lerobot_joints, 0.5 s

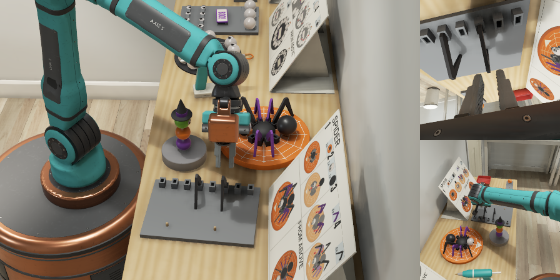R joints 24 0 107 -34 60 77, 604 -363 922, 3 -55 -84, 100 6 0, 20. Camera 798 -1572 2042, -14 75 -65, 99 16 -3
{"j1.pos": 24.2, "j2.pos": 0.2, "j3.pos": 107.4, "j4.pos": -34.2, "j5.pos": 60.1, "j6.pos": 76.6, "grip.pos": 18}

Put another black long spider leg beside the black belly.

{"j1.pos": 24.7, "j2.pos": 1.0, "j3.pos": 107.7, "j4.pos": -35.5, "j5.pos": 60.0, "j6.pos": 79.1, "grip.pos": 18}
